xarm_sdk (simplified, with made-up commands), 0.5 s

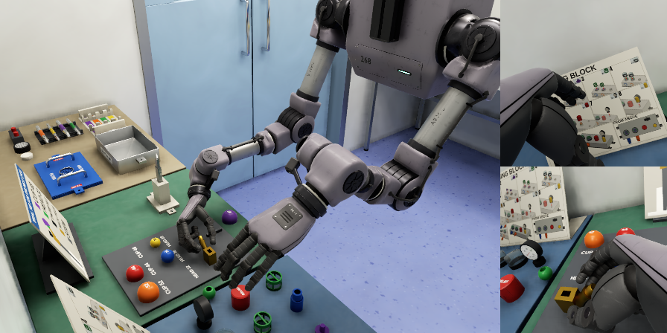R 563 -123 49, -3 80 -60, 100 4 0, 32, tips 15 24 124, 23 70 125, 5 72 125, -11 40 66, -27 38 59. L 646 209 286, 31 -24 -92, -95 -17 -28, 96, tips 15 12 123, 26 -105 124, 5 -106 125, -16 -106 122, -40 -102 103. Base. Camera 964 691 819, -48 -71 -51, -82 57 -1
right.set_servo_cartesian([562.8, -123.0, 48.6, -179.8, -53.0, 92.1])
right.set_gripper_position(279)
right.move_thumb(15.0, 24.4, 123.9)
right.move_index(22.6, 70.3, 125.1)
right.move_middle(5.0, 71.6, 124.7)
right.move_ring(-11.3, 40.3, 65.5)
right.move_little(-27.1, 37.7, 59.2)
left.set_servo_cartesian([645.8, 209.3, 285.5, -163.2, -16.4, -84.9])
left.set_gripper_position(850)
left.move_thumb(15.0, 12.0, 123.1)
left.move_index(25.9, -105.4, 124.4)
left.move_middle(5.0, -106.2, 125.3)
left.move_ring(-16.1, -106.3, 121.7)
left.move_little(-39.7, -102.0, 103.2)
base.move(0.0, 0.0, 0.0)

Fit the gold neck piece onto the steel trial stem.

right.set_servo_cartesian([564.7, -101.0, 34.5, -179.7, -53.0, 91.6])
right.set_gripper_position(270)
right.move_thumb(15.4, 23.6, 124.9)
right.move_index(22.3, 68.9, 125.6)
right.move_middle(5.0, 69.6, 125.1)
right.move_ring(-11.3, 39.8, 65.9)
right.move_little(-27.2, 37.7, 59.1)
left.set_servo_cartesian([645.7, 209.3, 285.5, -163.2, -16.4, -84.9])
